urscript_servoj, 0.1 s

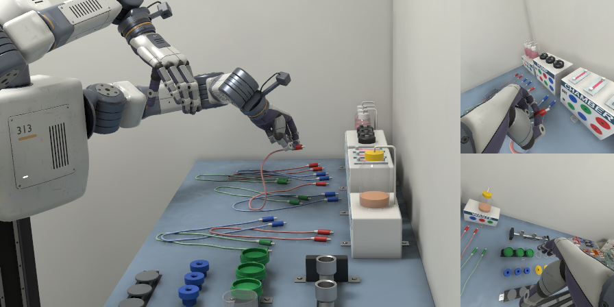R joints 124 8 -79 95 -92 101 -93, 446 77 344, 0 0 -100, 100 0 0, 96, tips 15 -12 123, 21 106 124, 4 106 125, -13 107 122, -28 104 102. L joints 64 85 -53 126 51 -116 142, 432 503 152, 41 13 -90, 30 -95 0, 0, tips 18 -35 106, 19 -56 108, 6 -44 64, -10 -43 56, -22 -42 51. Torso joints 625. Base. Camera 1456 -972 614, -62 74 -25, 78 63 -5
servoj([2.1719, 0.1347, -1.3772, 1.6624, -1.5980, 1.7614, -1.6213]) # right
rq_move(0) # right
set_thumb([0.015, -0.012, 0.123]) # right
set_index([0.021, 0.106, 0.124]) # right
set_middle([0.004, 0.106, 0.125]) # right
set_ring([-0.013, 0.107, 0.122]) # right
set_little([-0.028, 0.104, 0.102]) # right
servoj([1.1117, 1.4832, -0.9281, 2.1918, 0.8958, -2.0310, 2.4788]) # left
rq_move(254) # left
set_thumb([0.018, -0.035, 0.106]) # left
set_index([0.019, -0.056, 0.108]) # left
set_middle([0.006, -0.044, 0.064]) # left
set_ring([-0.010, -0.043, 0.056]) # left
set_little([-0.022, -0.042, 0.051]) # left
set_torso([0.625])
set_base([0.000, 0.000, 0.0000])

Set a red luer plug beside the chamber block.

servoj([2.1702, 0.1342, -1.3784, 1.6593, -1.5990, 1.7600, -1.6240]) # right
servoj([1.0847, 1.4333, -0.9675, 2.1677, 0.8445, -1.9964, 2.4952]) # left
rq_move(255) # left
set_thumb([0.018, -0.039, 0.104]) # left
set_index([0.020, -0.051, 0.106]) # left
set_middle([0.006, -0.045, 0.063]) # left
set_little([-0.021, -0.041, 0.052]) # left
set_base([0.000, 0.000, 0.0001])
